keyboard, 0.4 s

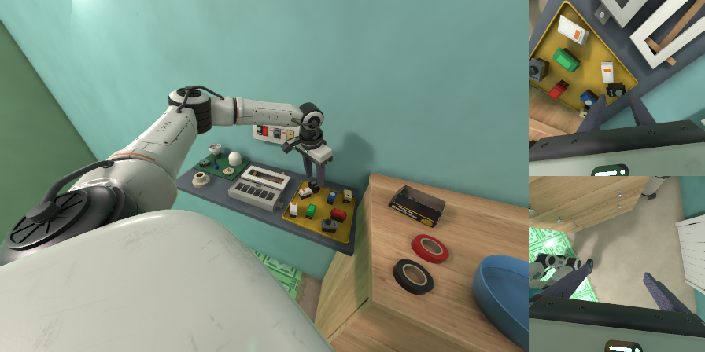R 503 278 -363, 0 100 0, 60 0 -80, 128. L 190 416 518, 26 96 14, -48 0 88, 51. Base. Head 53 38. Camera 1342, 0 62 79, 100 0 0

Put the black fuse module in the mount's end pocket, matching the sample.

L> d1 f22 s1 x40
